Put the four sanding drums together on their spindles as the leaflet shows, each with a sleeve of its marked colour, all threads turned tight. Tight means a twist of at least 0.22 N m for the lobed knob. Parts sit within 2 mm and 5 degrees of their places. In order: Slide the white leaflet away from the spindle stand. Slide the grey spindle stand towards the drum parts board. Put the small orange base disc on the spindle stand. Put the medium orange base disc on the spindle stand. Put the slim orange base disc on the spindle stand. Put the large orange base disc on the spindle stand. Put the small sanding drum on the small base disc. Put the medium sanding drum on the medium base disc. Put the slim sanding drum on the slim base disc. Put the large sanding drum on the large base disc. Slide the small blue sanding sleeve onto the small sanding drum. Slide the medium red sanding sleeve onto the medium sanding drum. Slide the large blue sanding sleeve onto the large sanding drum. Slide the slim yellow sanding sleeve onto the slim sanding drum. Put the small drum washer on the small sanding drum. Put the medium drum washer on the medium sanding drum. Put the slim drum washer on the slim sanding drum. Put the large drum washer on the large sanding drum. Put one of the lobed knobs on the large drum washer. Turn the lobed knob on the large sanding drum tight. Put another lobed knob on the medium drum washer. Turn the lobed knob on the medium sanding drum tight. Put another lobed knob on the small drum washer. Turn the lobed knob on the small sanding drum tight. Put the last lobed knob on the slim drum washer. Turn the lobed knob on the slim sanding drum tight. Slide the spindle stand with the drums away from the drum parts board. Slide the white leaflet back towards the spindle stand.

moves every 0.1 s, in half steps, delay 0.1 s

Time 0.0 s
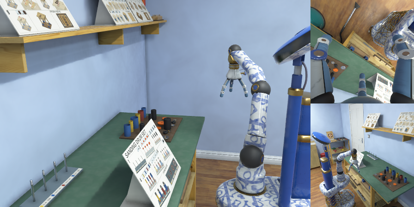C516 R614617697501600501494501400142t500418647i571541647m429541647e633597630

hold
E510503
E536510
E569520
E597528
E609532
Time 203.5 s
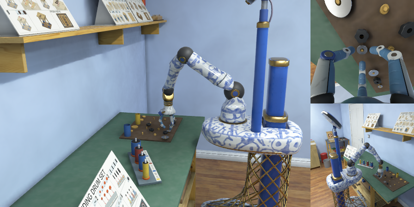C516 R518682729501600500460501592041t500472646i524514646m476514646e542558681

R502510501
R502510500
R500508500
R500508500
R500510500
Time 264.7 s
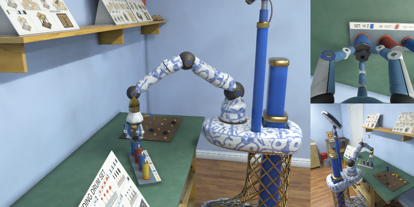C516 R471664643501600501486501401041t500472646i525514646m476514646e541561652

R500500500500382500500
R500498500500382500500
R502500500500388500500t500502500i498499500m502498500
R500500502500408500500t500507500i496498500m504497500
R500500500500432500500e497502511
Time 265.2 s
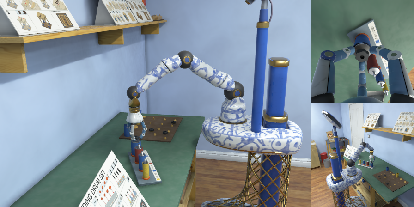C516 R471664643501600501579500439039t500473646i524513646m477514646e539560661

R500498500500464500500i496498500m504498500
R500500500500492500500t500504500i496498500m504498500
R500500502500524500500i496498500m504498500
R500500500500550500500t500503499i496498498m505497498
R502500500500580500500t500510495i487493493m514491492
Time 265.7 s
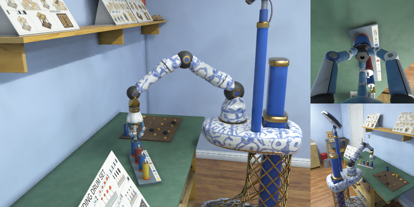C516 R471664643501600501586500448027t500479647i519511647m481512647e539561662

R502500500500606500500t500517491i480489488m521486487
R500498500500618500500t500518491i479489487m522486486
R500498500500618500500t500518490i478488486m523485485
R500498500500618500500t500519490i477488486e506502466
R502498500500618500500m523484484
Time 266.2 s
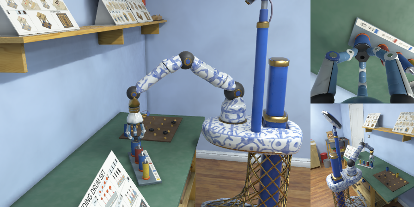C516 R471664643501600501504501400023t500481645i517509645m483511646e540561656

R500498500500618500500t500519490i476488485
R500498500500618500500
R500498500500618500500
R500498500500616500500
R500498500500618500500e508508467
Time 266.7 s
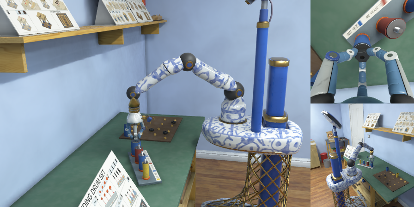C516 R471664643501600500413501450023t500481645i517509645m483510646e542562648

R500498502500618500500
R500498502500618500500
R500498502500618500500
R500498500500618500500
R500498500500618500500e508512467
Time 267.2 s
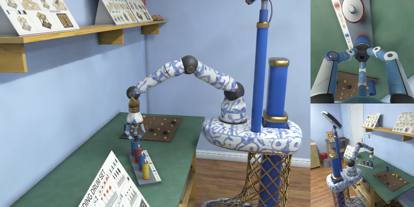C516 R471664643501600500416501554023t500481645i517509645m483510646e543564640

R500498502500618502500m523483484
R500498502502618500500
R500498502500618500500
R502498501500618500500
R502498500500618500500
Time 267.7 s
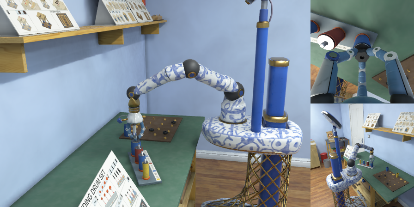C516 R471664643501600500498500600023t500481645i517509645m483510646e544568632

R502498500500614500500e506522472
R502498500502594500500
R502498500502568500500
R502498501500536500500
R502498500500512500500
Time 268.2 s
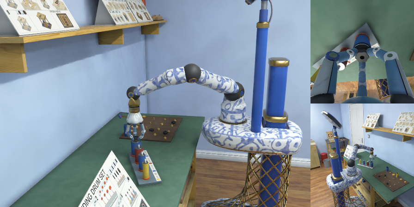C516 R471664643501600501580499560023t500481645i517509645m483510646e545573627

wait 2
Rt500515492i482490490m518487488
R502498500500498500500t500505498i494497497m507495497
Rt500499500i501500500m499500500
R500498500500498500500t500499500i501501500m499501500
R500498500t500499500i501501500m499501500
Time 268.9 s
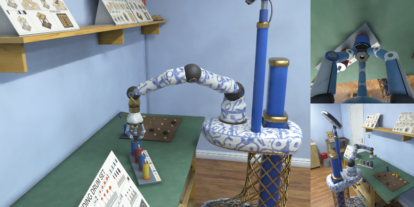C516 R471664643501600501581499559026t500479646i518510645m482510646e545573627

R500498500500494500500t500498500i501501500m498501500
R500498500500476500500t500495500i504502500m496502500
R500500500500452500500t500495500i505503500m495503500
R500500502500420500500
R500500502500396500500i502502501
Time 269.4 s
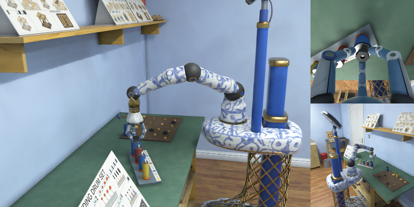C516 R471664643501600501563499578037t500473646i523513646m477513646e545572628

R500498500500386500500t500499501i501501501e497482521
R500498500500382500500
R500500500500382500500
R500500502500382500500
R500498500500382500500e495486524
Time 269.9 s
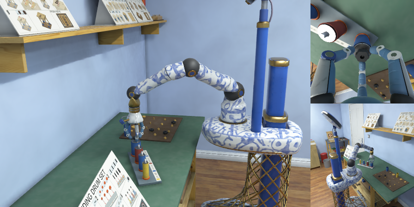C516 R471664643501600501463500593041t500472647i525514647m476514646e544567634

R502498500500382500500
R500500500500382498500
R500498500500382498500
R500498500500382500500
R502500500500384500500e496492526
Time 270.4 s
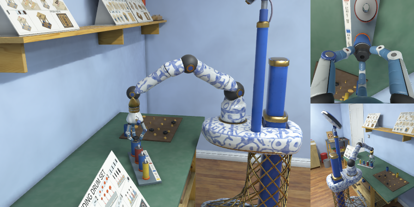C516 R471664643501600500402501520041t500472647i525514647m476514646e543563641

R500500502500384500500
R500500500500382498500
R500498500500382498500
R500498500500382500500e494496526
R500500500500382500500
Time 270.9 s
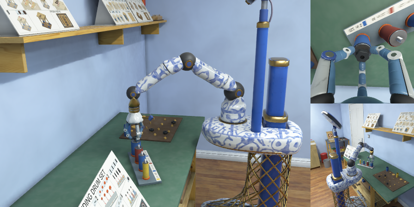C516 R471664643502600501445501416041t500472647i525514647m476514646e541561649

R500500500500382500500
R500500500500382500500
R500500502500384500500
R500500502500384500500e494500526
R500500500500386500500t500504500i498499500m501499501
